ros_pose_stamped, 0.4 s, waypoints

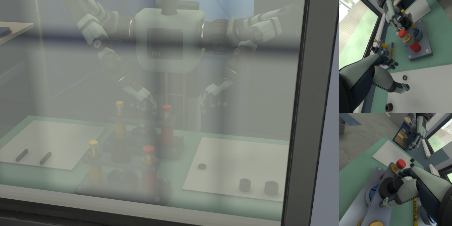R 451 -1 144, -18 1 -98, 21 98 -3, 71, tips 13 -3 105, 20 81 105, 6 81 106, -8 34 55. L 452 247 172, 0 0 -100, -59 81 0, 56, tips 12 -5 105, 20 -73 105, 5 -73 105, -9 -34 55. Base. Camera 1944 450 844, -88 -21 -42, -23 97 -1
right_pose: {position: {x: 0.4512, y: -0.0012, z: 0.1437}, orientation: {x: -0.108, y: -0.990, z: 0.004, w: 0.089}}
right_gripper: {position: 0.0714}
right_thumb: {thumb_x: 0.0126, thumb_y: -0.0028, thumb_z: 0.1048}
right_index: {index_x: 0.0199, index_y: 0.0811, index_z: 0.1053}
right_middle: {middle_x: 0.0056, middle_y: 0.0812, middle_z: 0.1056}
right_ring: {ring_x: -0.0081, ring_y: 0.0337, ring_z: 0.0550}
left_pose: {position: {x: 0.4519, y: 0.2465, z: 0.1721}, orientation: {x: -0.308, y: 0.951, z: 0.000, w: 0.002}}
left_gripper: {position: 0.0560}
left_thumb: {thumb_x: 0.0123, thumb_y: -0.0047, thumb_z: 0.1047}
left_index: {index_x: 0.0200, index_y: -0.0731, index_z: 0.1053}
left_middle: {middle_x: 0.0049, middle_y: -0.0735, middle_z: 0.1055}
left_ring: {ring_x: -0.0085, ring_y: -0.0336, ring_z: 0.0550}
base: {forward: 0.0000, left: 0.0000, turn_left: 0.000}

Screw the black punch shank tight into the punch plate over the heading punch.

right_pose: {position: {x: 0.4490, y: -0.0002, z: 0.1439}, orientation: {x: 0.340, y: -0.936, z: 0.036, w: 0.081}}
right_gripper: {position: 0.0720}
right_thumb: {thumb_x: 0.0124, thumb_y: -0.0037, thumb_z: 0.1048}
right_index: {index_x: 0.0199, index_y: 0.0813, index_z: 0.1053}
right_ring: {ring_x: -0.0081, ring_y: 0.0338, ring_z: 0.0546}
left_pose: {position: {x: 0.4515, y: 0.2473, z: 0.1722}, orientation: {x: -0.308, y: 0.951, z: 0.000, w: 0.002}}
left_gripper: {position: 0.0562}
left_thumb: {thumb_x: 0.0124, thumb_y: -0.0039, thumb_z: 0.1046}
left_index: {index_x: 0.0200, index_y: -0.0730, index_z: 0.1053}
left_middle: {middle_x: 0.0049, middle_y: -0.0737, middle_z: 0.1055}
left_ring: {ring_x: -0.0085, ring_y: -0.0335, ring_z: 0.0549}
base: {forward: 0.0000, left: -0.0001, turn_left: 0.000}
